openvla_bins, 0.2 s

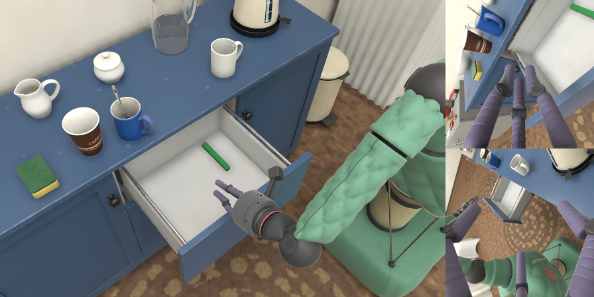R 460 -594 1060, -80 56 21, -22 -60 77, 102. L -2 92 873, -58 -34 74, 80 -4 60, 16. Camera 1075, 4 -58 -81

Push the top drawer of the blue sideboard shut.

128 128 128 128 128 128 255 154 153 140 118 133 122 41
